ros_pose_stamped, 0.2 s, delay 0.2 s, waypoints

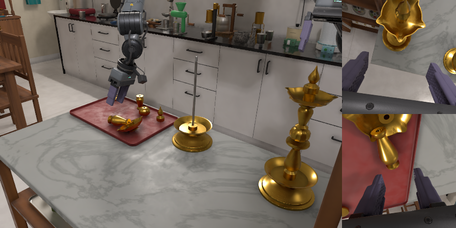R 591 -247 109, 27 -24 -93, 95 22 21, 48. L 415 370 368, 41 4 -91, 8 -100 -1, 94. Base. Camera 1177 525 524, -68 -58 -44, -65 76 1
right_pose: {position: {x: 0.5910, y: -0.2467, z: 0.1091}, orientation: {x: 0.624, y: 0.759, z: -0.010, w: 0.183}}
right_gripper: {position: 0.0475}
left_pose: {position: {x: 0.4148, y: 0.3697, z: 0.3678}, orientation: {x: -0.976, y: -0.040, z: -0.212, w: 0.012}}
left_gripper: {position: 0.0940}
base: {forward: 0.0000, left: 0.0000, turn_left: 0.000}

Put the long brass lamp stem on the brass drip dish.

right_pose: {position: {x: 0.5934, y: -0.2544, z: 0.0770}, orientation: {x: 0.581, y: 0.793, z: -0.047, w: 0.174}}
right_gripper: {position: 0.0484}
left_pose: {position: {x: 0.4146, y: 0.3700, z: 0.3680}, orientation: {x: -0.976, y: -0.040, z: -0.212, w: 0.011}}
base: {forward: -0.0001, left: 0.0002, turn_left: 0.000}
